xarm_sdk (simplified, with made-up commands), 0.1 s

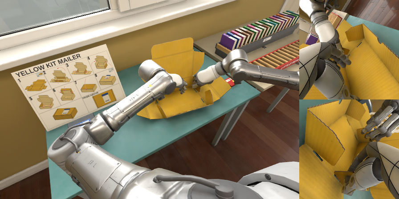R 637 -124 43, 48 -2 -88, 3 100 0, 0, tips 18 43 122, 20 57 123, 7 48 68, -12 47 60. L 596 46 91, 29 -1 -96, -2 100 -2, 79, tips 11 -5 134, 25 -99 136, 7 -101 135, -11 -100 131. Base. Camera 120 288 649, 64 -17 -75, -33 -94 -7
right.set_servo_cartesian([636.7, -124.4, 43.0, -180.0, 28.4, 178.0])
right.set_gripper_position(0)
right.move_thumb(18.5, 43.3, 122.0)
right.move_index(19.6, 56.7, 122.8)
right.move_middle(7.0, 48.4, 67.7)
right.move_ring(-11.5, 47.1, 60.1)
left.set_servo_cartesian([595.8, 46.1, 90.5, -178.9, 16.6, -178.5])
left.set_gripper_position(650)
left.move_thumb(11.1, -4.7, 133.9)
left.move_index(24.7, -99.2, 135.6)
left.move_middle(6.6, -101.1, 135.5)
left.move_ring(-11.1, -100.5, 131.3)
base.move(0.0, 0.0, 0.0)

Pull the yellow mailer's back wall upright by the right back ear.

right.set_servo_cartesian([636.6, -124.9, 39.4, -179.8, 28.2, 178.1])
right.move_thumb(22.5, 72.3, 105.0)
right.move_index(25.5, 31.1, 104.3)
right.move_middle(6.9, 48.2, 67.5)
right.move_ring(-11.6, 47.1, 60.1)
left.set_servo_cartesian([604.8, 67.9, 111.9, -179.2, 19.4, -179.6])
left.set_gripper_position(585)
left.move_thumb(12.1, -8.7, 133.9)
left.move_index(24.7, -95.2, 135.6)
left.move_middle(6.6, -96.1, 135.5)
left.move_ring(-11.1, -95.5, 131.3)
base.move(0.0, 0.1, 0.0)
